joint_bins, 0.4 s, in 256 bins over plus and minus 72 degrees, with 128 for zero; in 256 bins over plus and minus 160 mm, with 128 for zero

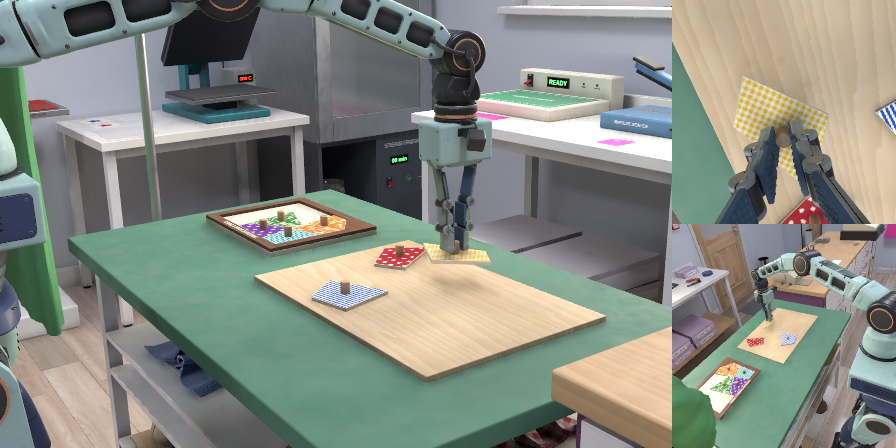R joints 21 71 9 44 -9 66 80, 682 -202 87, -1 0 -100, -100 7 1, 13. Torso joints 459. Base. Camera -133 -1168 477, 51 82 -28, 84 -54 -4

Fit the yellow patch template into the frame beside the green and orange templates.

128 128 128 129 128 128 128 1 128 128 133 128
